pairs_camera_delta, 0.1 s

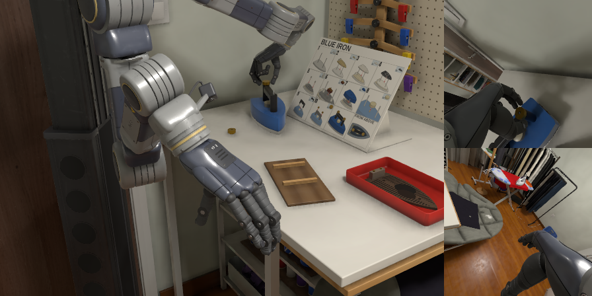R 20 116 727, 4 91 41, 87 16 -46, 96, tips 15 -12 123, 21 106 124, 4 106 125, -13 107 122, -28 104 102. L 151 -231 1722, 4 91 40, 99 1 -13, 30, tips 15 -24 124, 24 -69 125, 6 -69 125, -10 -41 66, -22 -39 59. Base. Camera 1441, -4 -91 -41

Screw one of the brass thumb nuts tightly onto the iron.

L: position x=+0 y=+0 z=+0 grip=-4 thumb thumb_x=+0 thumb_y=-4 thumb_z=+0 index index_x=+0 index_y=+4 index_z=+0 middle middle_x=+0 middle_y=+5 middle_z=+0 ring ring_x=+0 ring_y=+0 ring_z=+0 little little_x=+0 little_y=+0 little_z=+1
